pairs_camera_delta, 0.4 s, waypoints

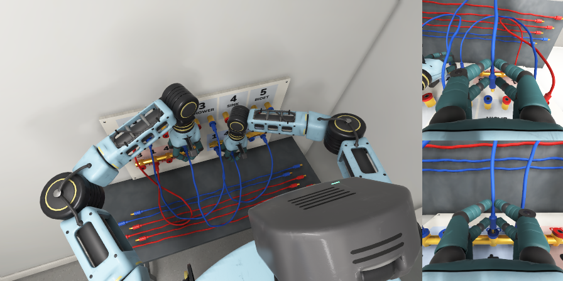R 88 57 970, -1 57 82, -95 24 -18, 2, tips 19 -8 132, 19 10 132, -19 13 131, -19 -11 131. L -75 37 750, -1 58 82, -94 28 -21, 2, tips 19 9 132, 19 -10 132, -19 -12 130, -19 12 130. Base. Camera 970, 1 -58 -82

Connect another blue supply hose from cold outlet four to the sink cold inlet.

R: position x=-2 y=-6 z=+3 rotation rx=+0.1 ry=+0.0 rz=+0.1 grip=-2 thumb thumb_x=+0 thumb_y=+25 thumb_z=-15 index index_x=+0 index_y=-35 index_z=-24 middle middle_x=+0 middle_y=-34 middle_z=-21 ring ring_x=+0 ring_y=+33 ring_z=-22 | L: position x=+0 y=+0 z=-1 grip=-2 thumb thumb_x=+0 thumb_y=-25 thumb_z=-15 index index_x=+0 index_y=+36 index_z=-24 middle middle_x=+0 middle_y=+31 middle_z=-19 ring ring_x=+0 ring_y=-32 ring_z=-20
